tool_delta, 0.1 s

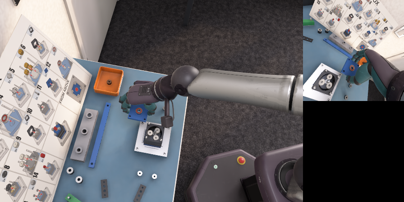R 5 797 338, 0 100 0, -98 0 19, 54, tips 15 12 125, 24 80 125, 6 80 125, -10 43 56, -22 42 51. Base. Camera 925, 5 91 42, 100 -6 0

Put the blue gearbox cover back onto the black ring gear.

R535452501500500499485t500511499i500494500m501494499r500499500l500500500 B500500500
